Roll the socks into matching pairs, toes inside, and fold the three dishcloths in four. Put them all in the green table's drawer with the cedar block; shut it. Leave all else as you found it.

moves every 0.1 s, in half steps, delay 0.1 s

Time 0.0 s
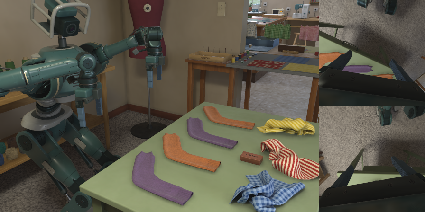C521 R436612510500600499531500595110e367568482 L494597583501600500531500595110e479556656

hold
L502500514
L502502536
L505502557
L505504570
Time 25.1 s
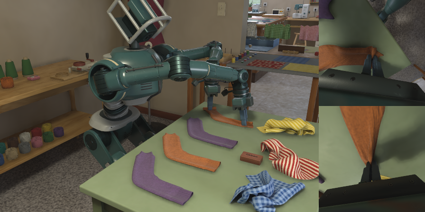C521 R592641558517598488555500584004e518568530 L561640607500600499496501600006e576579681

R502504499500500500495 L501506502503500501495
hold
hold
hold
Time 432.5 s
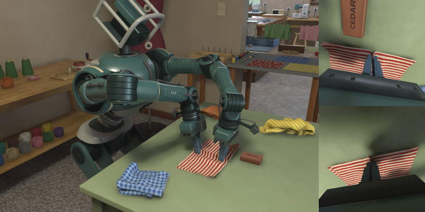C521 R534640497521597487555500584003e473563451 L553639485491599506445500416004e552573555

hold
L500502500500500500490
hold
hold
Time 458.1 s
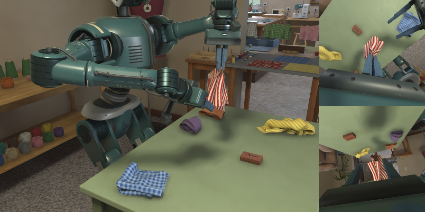C521 R533587478551555566420501560063e431546439 L551562502496599488400497506003e568529579

R511480502513496491500 L502490492497538499500
R510482501513494491500 L501492494496540501500
R510486501513494491503e509522499 L501494497496540501500e501504502
R507490503512494492500e507524500 L502496499496538498500
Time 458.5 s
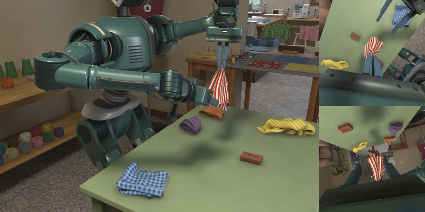C521 R536583478551545573418501557066e433549439 L551560500493599487406498534003e568529578

R503492501512494492500e503522501 L501498497497534499500
Re503514501 L499498498497522499500
R500500500503500498500
L500500500500502500500
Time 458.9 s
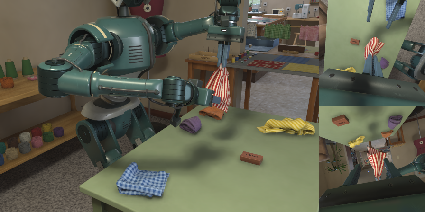C521 R536582478551538577416500555066e433552439 L551560500492599486414500552003e568530578

hold
hold
hold
hold
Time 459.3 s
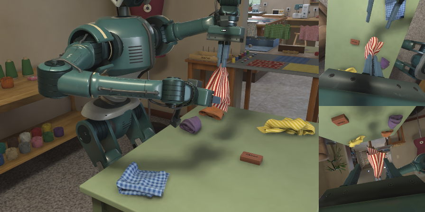C521 R536582479551538577417500555066e433552439 L551560500491599487414500552003e568530578

hold
hold
hold
hold
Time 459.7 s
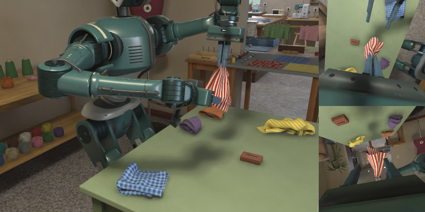C521 R536582479551538577417500555066e433552439 L551560500491599487414500552003e568530578

hold
hold
R497500521502502499510
R495502539503504501520e487514502
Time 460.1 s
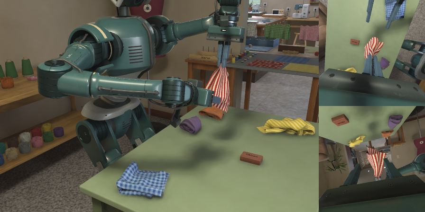C521 R536582479551537577417501555066e433552439 L551560500491599487414500552003e568530578

R496506548503504501500e489522502
R502508547502504499500e497522502
R510508541
R516510535
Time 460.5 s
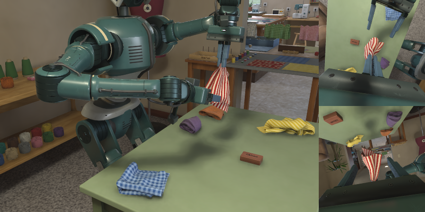C521 R536583489554536576418500558086e432556439 L551560500491599487414500552003e568530578

R520514530
R519514528
R516510521
R510508512
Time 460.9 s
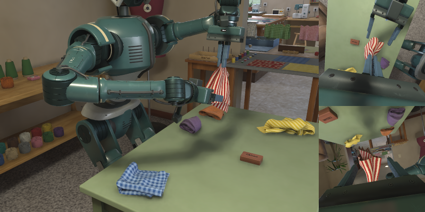C521 R540586495554536576418500558086e437558439 L551560500491599487414500552003e568530578

R506504506
hold
hold
hold
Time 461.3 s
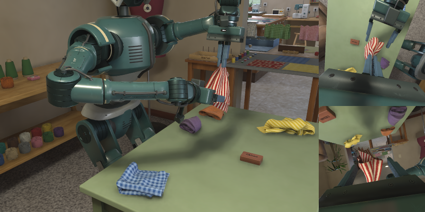C521 R541586496554536576418500558086e438558439 L551560500491599487414500552003e568530578

R506500501500500500492
R512502504500500500460
R509502503500500500460
R503502501500500500460
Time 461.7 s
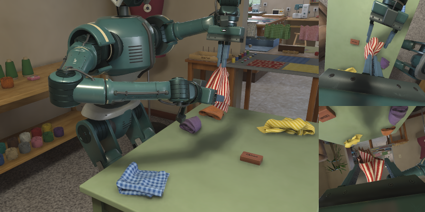C521 R543587497554536576418500558063e440559439 L551560500491599487414500552003e568530578

R500500500500500500490
R500500500500500500490
R500500500500500500490
R500500500500500500490
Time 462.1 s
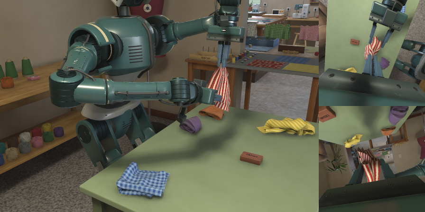C521 R543587497554536576418500558038e440559439 L551560500491599487414500552003e568530578

R500500500500500500490
R500500500500500500490
R500500500500500500490
R498500501500500500490
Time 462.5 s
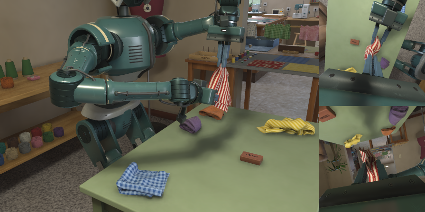C521 R543587497554536576418500558018e440559439 L551560500491599487414500552003e568530578

R498500501500500500491
R500500500500500500491
R500500500500500500495
hold
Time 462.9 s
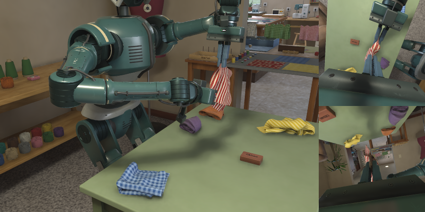C521 R543587497554536576418500558004e439559439 L551560500491599487414500552003e568530578

R500500500
hold
hold
hold
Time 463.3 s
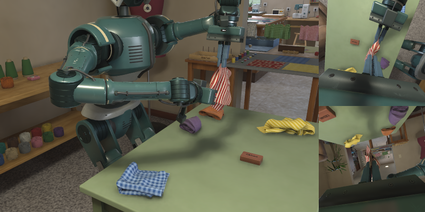C521 R543587497554536576418500558004e439559439 L551560500491599487414500552003e568530578

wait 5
R500504500490500507500 L502506506493502504500
R498506501480498513500 L502512511485502510500
R498506501475498517500e519452497 L505516516480502513500
R497508499476498518500 L505518518482502512500
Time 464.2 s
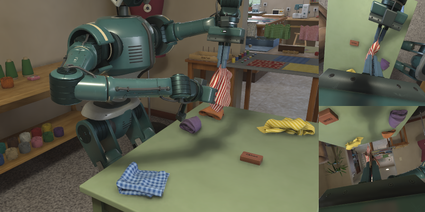C521 R542587497551546573418501557004e442553439 L552561501487597480415499552003e571534584

R496508498476498518500 L503520519481502510500
R497508499477498515500 L504522521481502510500
R497508499477498515500 L508524523482502512500
R497508499476498518500 L508524523482502512500
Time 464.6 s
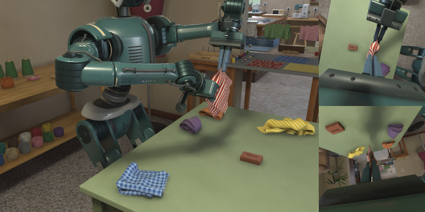C521 R542589496544564564417501556004e447545439 L553566506479592467416500554003e576543595

R496508498476498518500 L505524523482502512500
R496508498475498517500 L503526522482502512500
R497508499475498517500e534458511 L503528522482502512500
R497508502473500518500 L503532522482502512500
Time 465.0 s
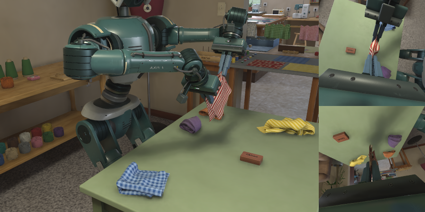C521 R541591495534579551416500555004e453538441 L554571510471584455416500555003e578552607

R497508507473500518500 L502536525482500512500
R497508509473500518500 L500540526482500512500
R498506511473500518500 L500540526482500512500
R497506514473500518500 L500540526482500512500
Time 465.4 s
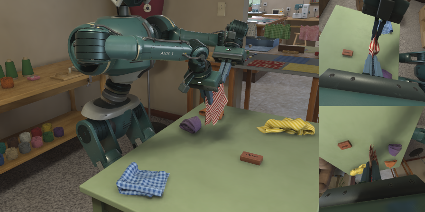C521 R540592496523591534417501555004e462529445 L554579516464575444416500555003e576561620

R497506514476500518500 L500536522482500512500
R498506511476500518500 L500530519482500512500
R497504507473500518500e546464537 L499522513483500511500
R497502502475498517500 L498512508483500511500
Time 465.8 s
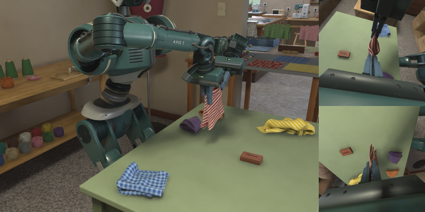C521 R540593499511598517417500555004e472523452 L554586520458563435416500554003e573569630

R497500499485498510500
R499500498495500503500 L500502500
hold
hold
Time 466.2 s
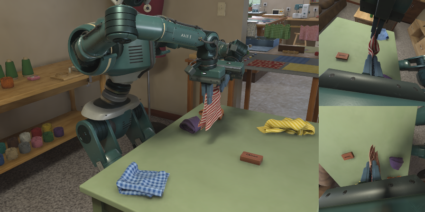C521 R540593499505600507416501555004e475520455 L554587520456557431416500554003e572571632

hold
hold
hold
hold
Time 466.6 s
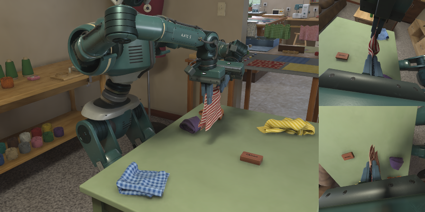C521 R540593499505600507416501555004e475520455 L554587521456557431416500554003e572571632

hold
hold
hold
hold
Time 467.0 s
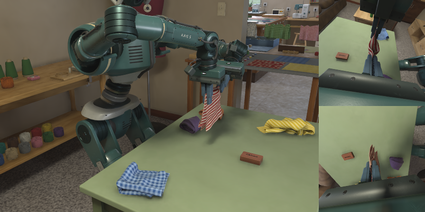C521 R540593499505600507416501555004e475520455 L554587521456558431416500554003e572571632

hold
hold
hold
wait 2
R486514504 L486512504
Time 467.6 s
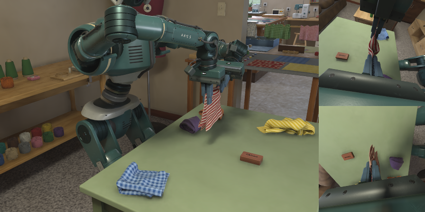C521 R540593499505600507416501555004e475521455 L554587521456558431416500554003e572571632

R471528507 L471526507502502499500
R458538509 L459536510
R452542510 L451542513503500498500
R450546511499500503500e486506490 L448544513503500498500e494506513
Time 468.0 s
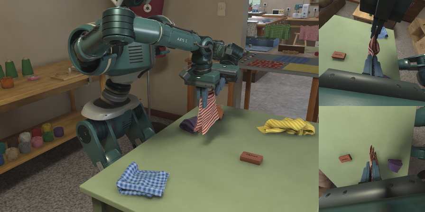C521 R533599500506600507416501555004e472523452 L548593522456558432416500555003e570573634

R453546512e493508493 L453544512503500498500
R465542509e496510493 L465540509503500498500
R474538505e498514494 L476538504504500499500
R493530497502500503500e506514498 L492532498507502503500
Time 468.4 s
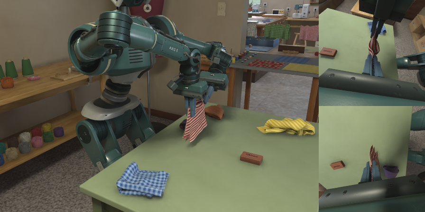C521 R525609502505600507416500555004e471525451 L539602524457561433416500554003e569575635

R511524491504500507500 L510526493508502504500
R525520483504500509500 L524522486508500504500
R532518479504500509500 L532520479506500506500
R535516477503500508500 L537518476507500507500
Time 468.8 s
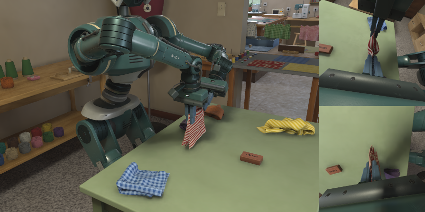C521 R527613500500600509416495555004e475529451 L542607522455563437416495555003e570577631

R537518476503500508500 L535520477509500506500
R535522477504500509500 L534524480509500506500
R532528479505500511500 L533530481511502505500
R530532480504498509500 L530534480512502507500
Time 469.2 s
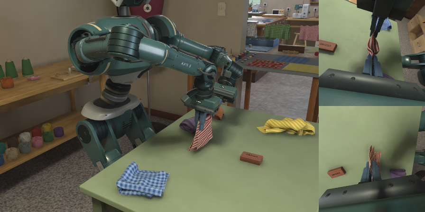C521 R535618495493599512417487554004e480535453 L549612517451564440417487554003e571579624

R529534478504500509500e530528516 L528536481512500507500
R530534480505500511500 L529538483510500508500
R530534480505500511500 L529538483510500508500
R527534480505500511500 L528538481512502507500
